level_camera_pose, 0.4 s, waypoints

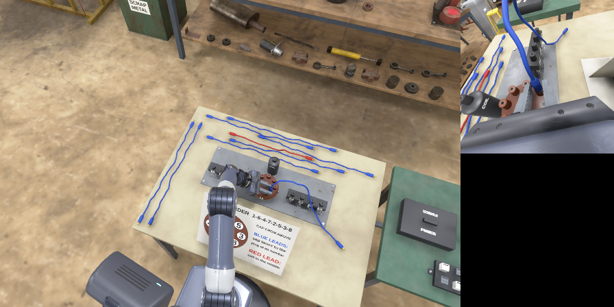R 142 1401 588, 82 57 -11, -12 -1 -99, 23. Base. Camera 1529, -3 87 49, 100 3 0
R536850397582557489488499401023 B500500500

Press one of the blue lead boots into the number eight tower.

R534849397581557489488499401027
